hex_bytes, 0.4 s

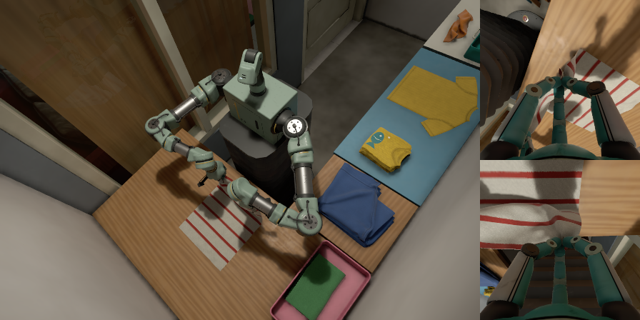R -295 1267 571, 9 99 11, -28 -8 96, 0, tips 0 -6 147, 9 8 148, -5 3 149. L -147 1267 432, 10 99 10, 28 7 -96, 0, tips 0 11 146, 5 -1 148, -5 -5 147. Base. Camera 2204, -14 88 45, 99 16 0

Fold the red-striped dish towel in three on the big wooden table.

8177F38067FD7FA800EFB8008008008008008008008008007E880C805803806800F338008008008008008008008008007F2800800
